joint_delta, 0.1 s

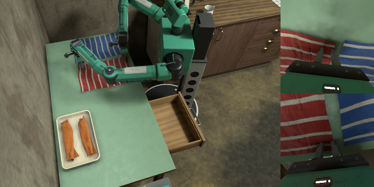R joints 106 32 -112 127 92 -72 76, 419 -95 819, 1 -1 -100, 29 -96 1, 26. L joints 83 5 -81 53 80 -92 64, 735 2 818, -1 -1 -100, 29 -96 1, 26. Torso joints 499. Base. Camera 298 1247 2139, -1 -60 -80, -100 -1 2

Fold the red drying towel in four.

R496501497499495502498500 L498497500495498503499500 B500500500
